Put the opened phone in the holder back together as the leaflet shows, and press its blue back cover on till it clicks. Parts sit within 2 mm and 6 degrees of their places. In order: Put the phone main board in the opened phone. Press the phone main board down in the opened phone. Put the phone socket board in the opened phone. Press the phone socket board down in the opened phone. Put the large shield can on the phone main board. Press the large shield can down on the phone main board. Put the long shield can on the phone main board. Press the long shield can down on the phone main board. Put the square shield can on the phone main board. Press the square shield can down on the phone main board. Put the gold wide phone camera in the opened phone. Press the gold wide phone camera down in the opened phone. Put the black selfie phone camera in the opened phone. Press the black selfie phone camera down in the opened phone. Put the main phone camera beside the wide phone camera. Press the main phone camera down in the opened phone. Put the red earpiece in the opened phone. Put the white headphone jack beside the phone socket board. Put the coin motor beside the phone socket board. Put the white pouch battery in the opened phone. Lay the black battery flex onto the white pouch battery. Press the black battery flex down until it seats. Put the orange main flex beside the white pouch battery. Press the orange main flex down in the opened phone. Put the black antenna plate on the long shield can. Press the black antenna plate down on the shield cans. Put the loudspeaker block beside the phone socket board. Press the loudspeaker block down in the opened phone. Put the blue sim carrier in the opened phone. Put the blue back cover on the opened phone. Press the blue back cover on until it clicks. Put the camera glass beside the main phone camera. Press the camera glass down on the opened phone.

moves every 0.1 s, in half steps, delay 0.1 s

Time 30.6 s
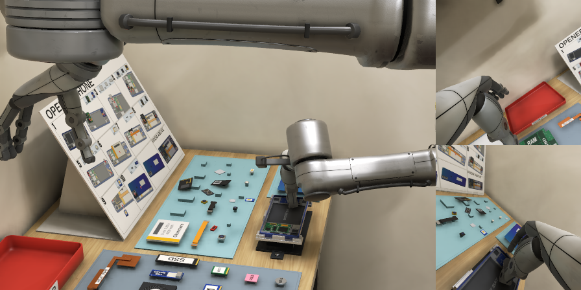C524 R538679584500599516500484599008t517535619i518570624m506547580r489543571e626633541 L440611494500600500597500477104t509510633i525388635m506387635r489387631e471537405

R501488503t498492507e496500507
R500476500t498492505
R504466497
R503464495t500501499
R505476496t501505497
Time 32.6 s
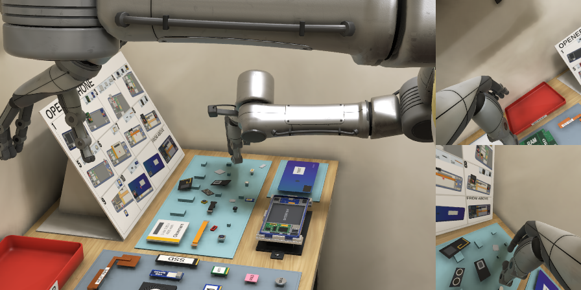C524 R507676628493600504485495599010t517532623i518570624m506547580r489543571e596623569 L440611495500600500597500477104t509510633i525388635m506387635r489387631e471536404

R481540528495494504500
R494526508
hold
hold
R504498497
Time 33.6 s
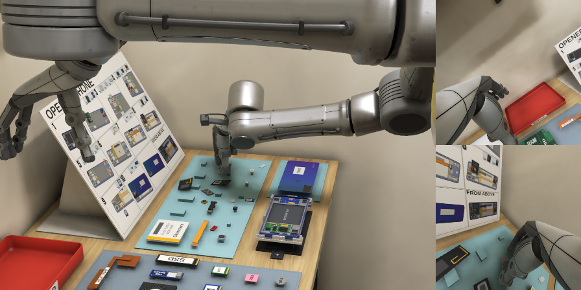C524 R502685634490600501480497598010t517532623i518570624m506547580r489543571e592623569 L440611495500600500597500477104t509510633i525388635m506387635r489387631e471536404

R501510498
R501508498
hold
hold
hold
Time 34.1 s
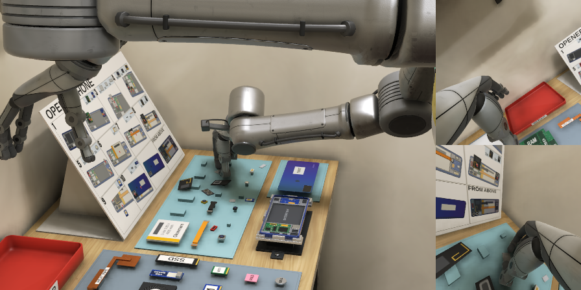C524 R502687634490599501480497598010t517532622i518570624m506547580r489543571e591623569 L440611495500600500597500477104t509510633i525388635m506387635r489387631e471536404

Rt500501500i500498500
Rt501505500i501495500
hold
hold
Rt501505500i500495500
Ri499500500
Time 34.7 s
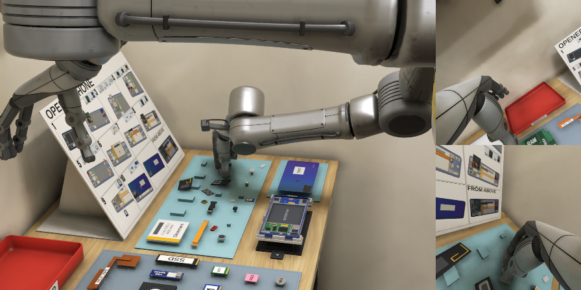C524 R502687634490599501480497598004t517537622i518567624m506547580r489543571e591623569 L440611495500600500597500477104t509510633i525388635m506387635r489387631e471536404

Rt500501499i500498499
Rm500500498r500501498
Rt500501499i501496499m500500497r500500497
R502492496m500500497r500500497
R503482495m500500497r500500497
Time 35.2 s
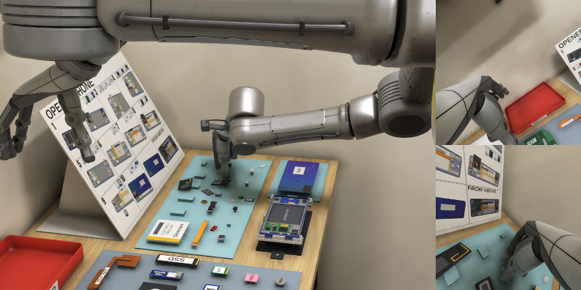C524 R502687634490599501480497598004t518537622i519567623m506547577r489543568e592623569 L440611495500600500597500477104t509510633i525388635m506387635r489387631e471536404

R504474497t500502500r500501498
R503474499t500502500
R501482498
hold
hold
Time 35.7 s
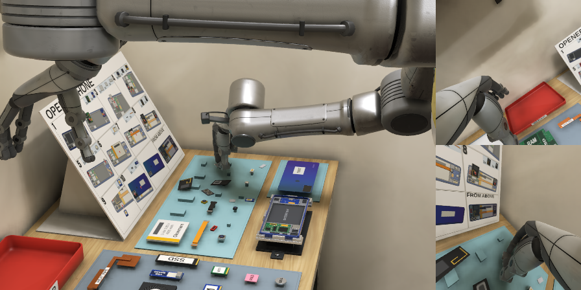C524 R502683634490599501480497598004t517537622i519567623m507547575r489544566e593622569 L440611495500600500597500477104t509510633i525388635m506387635r489387631e471536404

R501496498
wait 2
R509480478500506500500
R517464453500510500500i500498500e522510489
R529462421499516502500r500500501e534522473
R539470397499520502500t500501500m500500501e537532454
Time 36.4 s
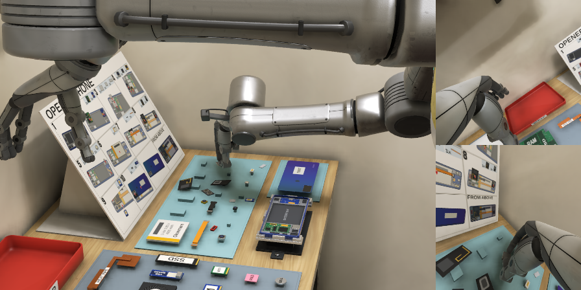C524 R506677625489599501487497599003t517537622i519567624m507547575r489544566e598625567 L440611495500600500597500477104t509510633i525388635m506387635r489387631e471536404

R544478383500522500500e534538439
R545484381500522500500r500500501e526536432
R546490380498524499500i500499499m500501501e522536426
R544492379497524501500t500501499e520534422
R544494379497522501500t500502499i500498499e519530420
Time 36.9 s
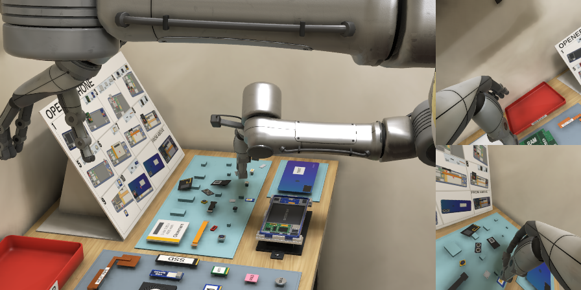C524 R517673594488599503508497600004t517537622i519566624m507547576r489544568e607634548 L440611495500600500597500477104t509510633i525388635m506387635r489387631e471536404

R545496377500522500500m500500501r500499501e516526416
R545500377500524500500t500501500e515524413
R544502379498524499500e513520412
R543506385498522499500e512514412
R539508394500522500500e512510416
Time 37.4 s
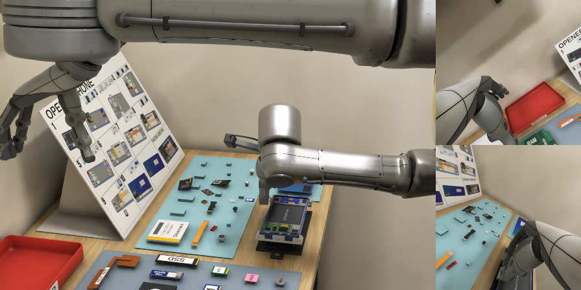C524 R527673566488599505526498597003t517537622i518566624m507547577r489543569e613640525 L440611495500600500597500477104t509510633i525388635m506387635r489387631e471536404

R529512416500518500500
R520516443500514500500
R513516471
R505510489498502499500
hold
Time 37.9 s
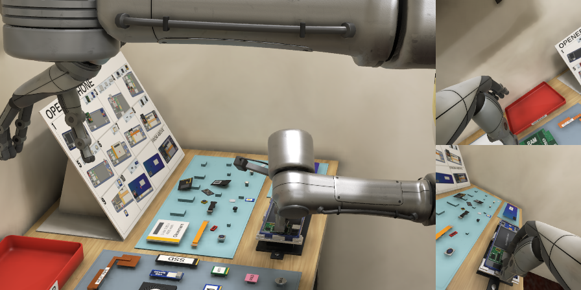C524 R533677551488599507538498593003t517537622i518566624m507547577r489543569e615640514 L440611495500600500597500477104t509510633i525388635m506387635r489387631e471536404

R501500498
hold
hold
R504500500504492506500
R504500500507486513500
R504502500506490510500
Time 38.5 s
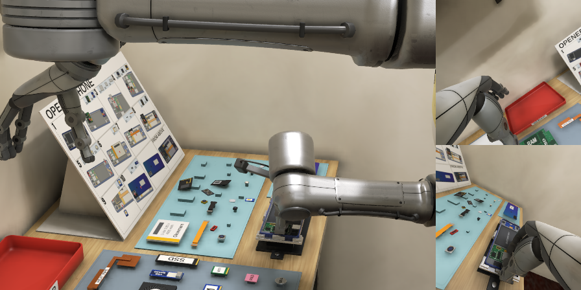C524 R533678551484598508533497594003t517537622i518566624m507547577r489543569e619640515 L440611495500600500597500477104t509510633i525388635m506387635r489387631e471536404

R503502499
R503504499
hold
R500502500
Ri500499500
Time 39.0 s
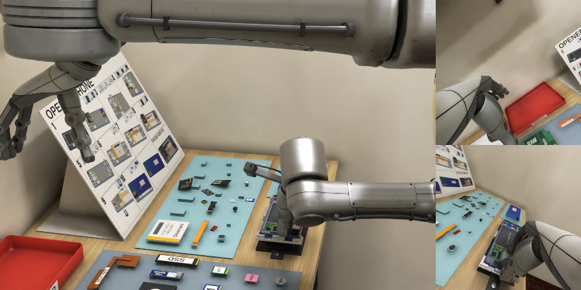C524 R533679551483598509532497595003t517537622i518566624m507547577r489543569e620639515 L440611495500600500597500477104t509510633i525388635m506387635r489387631e471537404

Rt500501500
Rt500499500i500501500
hold
Rt500498500i500501500
Rt500496500i500502500m500500501r500500501
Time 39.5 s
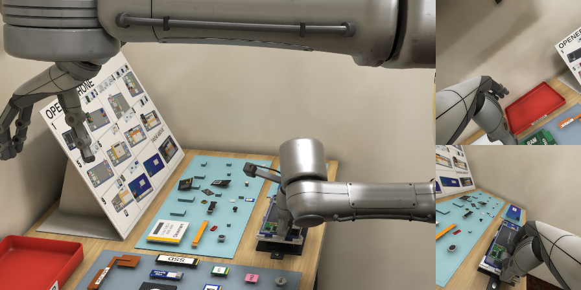C524 R533679551483598509532497595005t517536622i518567624m507547577r489543569e620639515 L440611495500600500597500477104t509510633i525388635m506387635r489387631e471536404

Ri500501500
Rm500500501
Rt500498500
R503494499
R503490499t500498500
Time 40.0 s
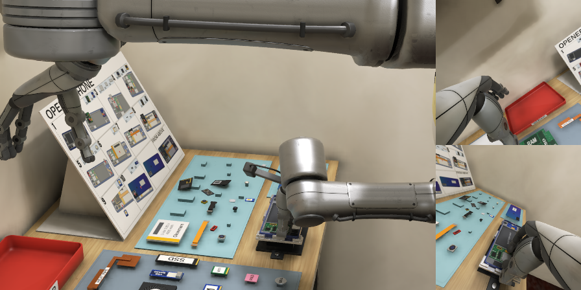C524 R533678551483598509532497595009t517533622i518568624m507547578r489543570e620639515 L440611495500600500597500477104t509510633i525388635m506387635r489387631e471536404

R501484498t500499500m500500501r500500501
R501484498t500501500
R501490498m500500502r500500501
Rr500500501
hold
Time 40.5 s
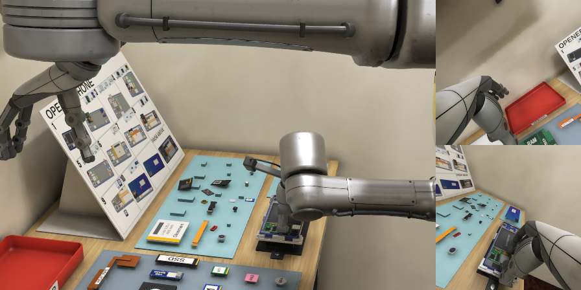C524 R533676551483598509532497595009t517533622i518568624m507547580r489543571e620639515 L440611495500600500597500477104t509510633i525388635m506387635r489387631e471536404

R503498499
hold
R502498505503494495500e494500520
R499500511506486488500
R497502514511476479500
R497502514514472473500
R500502513512474477500
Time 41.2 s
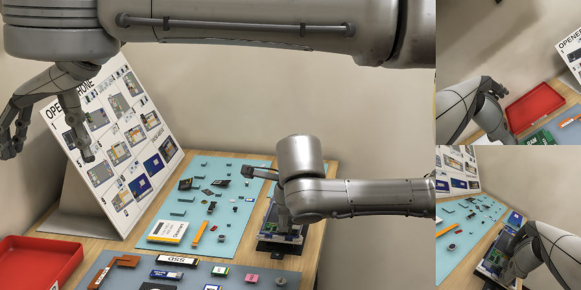C524 R533676554497599515513485598009t517533622i518568624m507547580r489543571e619639523 L440611495500600500597500477104t509510633i525388635m506387635r489387631e471536404

R499502511508482484500e493498519
R502504505506490492500e495500504
R501508498
R501516498
R501518498t500499500
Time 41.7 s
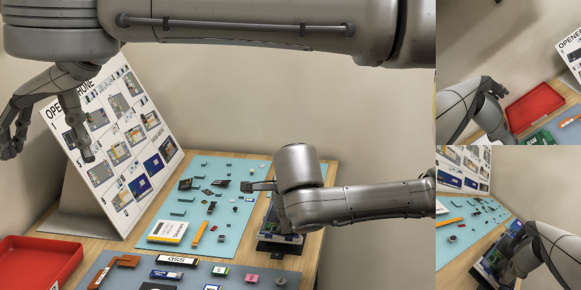C524 R533678556501598519506481598008t517534621i518568624m507547580r489543571e618639525 L440611495500600500597500477104t509510633i525388635m506387635r489387631e471536404

R503518499
hold
Rt499497503
hold
R501506503t499496503
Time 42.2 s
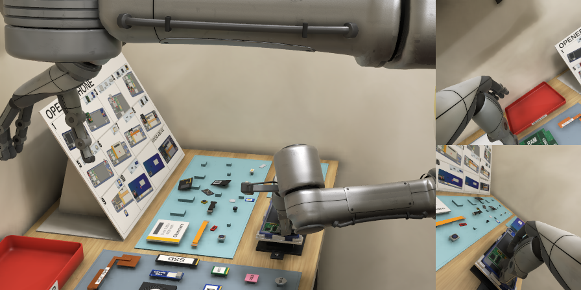C524 R533678555500598518506482598007t517535621i518568624m507547580r489543571e619639525 L440611495500600500597500477104t509510633i525388635m506387635r489387631e471537404

R501498503
R501488503t499495503
R502476501
R504466497t500499500
R502466496t500502499
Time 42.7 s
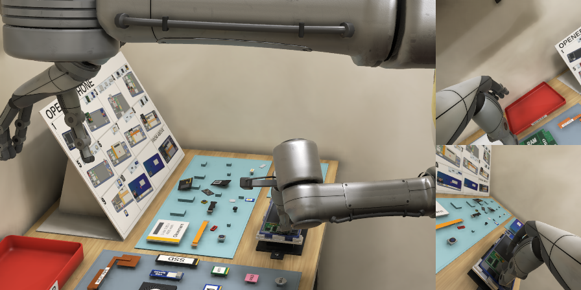C524 R533673556501598519506481598011t516531624i518568624m507547580r489543571e618639525 L440611495500600500597500477104t509510633i525388635m506387635r489387631e471537404

R501478498
Rt500502499
R503498499
hold
hold
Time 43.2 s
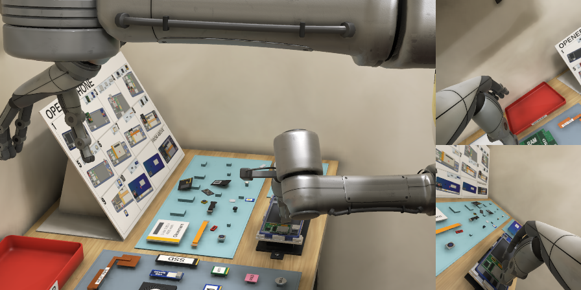C524 R533672556501598519506481598009t517533622i518568624m507547580r489543571e618639524 L440611495500600500597500477104t509510633i525388635m506387635r489387631e471536404

hold
R500486527486494502500t501504500i500497500e501494530
R499476560472484502500t501508498i501493497m500500499r500500499
R496474595463474501500t500501500i500499500m500501500r500500501
R496480617460468500500t500503499i500497499r500501500e512472599
R493482627462464501500t501511497i502489496m500500498r500500498e506462611
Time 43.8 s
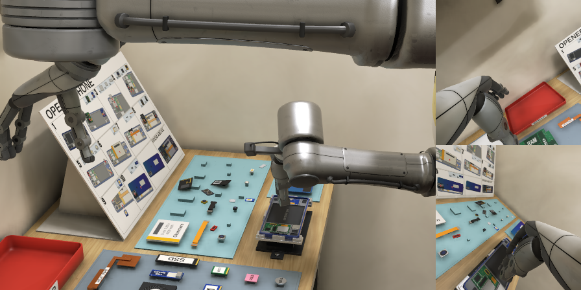C524 R532668573500600494489506599003t517537622i519565623m507547580r489544572e621635540 L440611495500600500597500477104t509510633i525388635m506387635r489387631e471536404

R492486629467464499500t500501500i500499500m500500501r500500499e500456610
R493490627474464498500t499496501i499504502m500500501r500499501e495450606
R493496624482466500500e491448597
R493504622492466503500r500500501
R495512623502466505500
